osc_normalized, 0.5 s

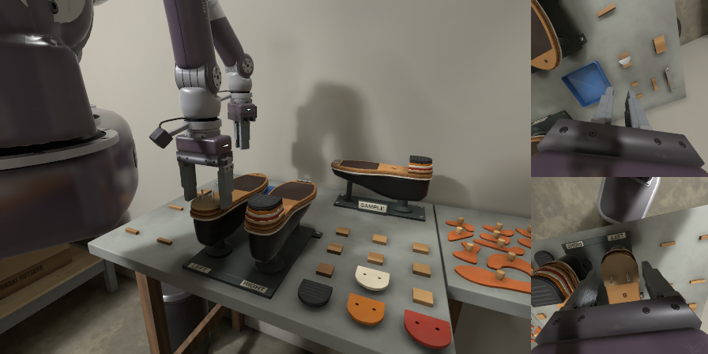R 281 43 144, -1 0 -100, -52 85 0, 76. L 496 304 178, 0 0 -100, 5 100 0, 24. Base. Camera 107 -452 359, 50 80 -32, 85 -53 -1

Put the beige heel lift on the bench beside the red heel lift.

[-0.001, 0.001, -0.004, 0.010, 0.000, 0.000, -0.09, 0.000, 0.000, 0.000, 0.000, 0.000, 0.000, 0.50, 0.000, 0.000, 0.000]
